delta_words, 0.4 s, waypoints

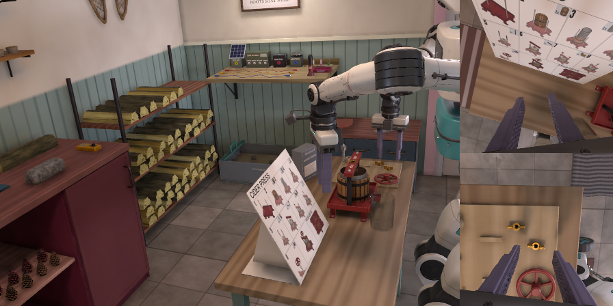R 566 724 1669, 1 100 -1, 85 -1 -52, 57. L 209 558 1132, 0 100 0, -2 0 100, 41. Base. Camera 1445, -3 36 93, 100 9 0

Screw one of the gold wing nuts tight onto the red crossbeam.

R down 40 away 1 tipaway 1 cw 1 L right 0 B500500500
